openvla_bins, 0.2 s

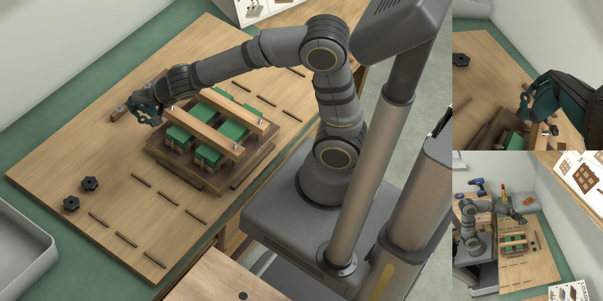R -194 -70 1578, -7 63 78, -80 -50 33, 9, tips 14 24 91, 15 55 92, 5 37 56. Base. Camera 1326, 6 -63 -78

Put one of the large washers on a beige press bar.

154 105 131 128 128 128 19 128 128 128 128 128 128 128 128 128 128 128 128
